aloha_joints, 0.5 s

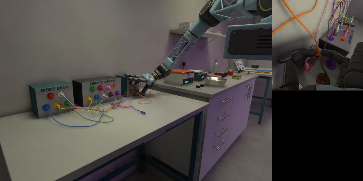R joints 50 80 31 80 -138 -43 30, 812 -157 51, 44 74 -51, 6 54 84, 15, tips 0 -19 156, 30 122 159, 0 20 160, -30 125 157. Torso joints 709. Camera 68 702 330, 62 -74 -24, -76 -65 2
[0.876, 1.397, 0.542, 1.403, -2.400, -0.750, 0.519, 0.10, 0.000, -0.019, 0.156, 0.030, 0.122, 0.159, 0.000, 0.020, 0.160, -0.030, 0.125, 0.157, 0.709]

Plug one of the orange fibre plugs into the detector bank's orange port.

[0.944, 1.384, 0.578, 1.525, -2.351, -0.658, 0.414, 0.08, 0.000, -0.019, 0.157, 0.030, 0.125, 0.157, 0.000, 0.017, 0.160, -0.030, 0.125, 0.157, 0.709]
